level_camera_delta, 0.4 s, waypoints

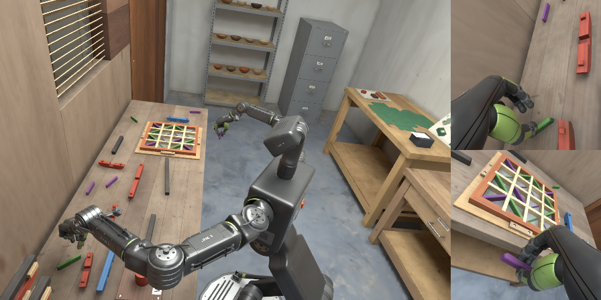R 100 889 1533, 1 100 0, -98 1 20, 6, tips 15 35 124, 23 56 125, 6 57 125, -10 42 57, -22 41 52. L -392 895 670, -12 98 -13, 69 -1 -72, 21, tips 14 -29 125, 24 -65 126, 6 -65 125, -10 -40 66, -21 -39 60. Base. Camera 984, 8 54 83, 99 -14 0

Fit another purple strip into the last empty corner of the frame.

R500500500500500500494t502508498i499495498m500497498r500500500l500500500 L444510446498495503500t500500500i500500500m500500500r499500500l500500500 B500500500
